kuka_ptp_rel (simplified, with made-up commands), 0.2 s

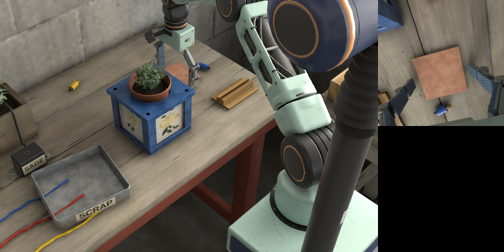R joints 20 57 4 64 -4 58 -105, 641 -197 12, 1 -1 -100, 100 0 1, 127. Torso joints 364. Base. Camera -294 657 1025, 51 -50 -70, -69 -72 0

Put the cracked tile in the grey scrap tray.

PTP_REL {A1 -0.01, A2 -0.04, A3 0.01, A4 -0.02, A5 0.00, A6 0.12, A7 0.00}
GRIP(92.2)
